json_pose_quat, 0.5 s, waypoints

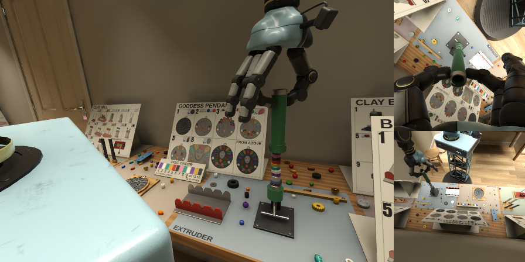R 526 39 1078, 0 0 -100, -92 39 0, 24, tips 0 -27 158, 30 94 177, 0 20 160, -30 95 176. Camera 153 -163 1141, 59 77 -26, 78 -62 -8
{"arm": {"position": [0.526, 0.039, 1.078], "rotation": [0.001, -0.552, 0.834, 0.002], "gripper": 0.024, "thumb": [0.000, -0.027, 0.158], "index": [0.030, 0.094, 0.177], "middle": [0.000, 0.020, 0.160], "ring": [-0.030, 0.095, 0.176]}}

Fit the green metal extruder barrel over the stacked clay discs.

{"arm": {"position": [0.526, 0.039, 1.065], "gripper": 0.009, "thumb": [0.000, -0.021, 0.156], "middle": [0.000, 0.010, 0.156], "ring": [-0.030, 0.094, 0.176]}}
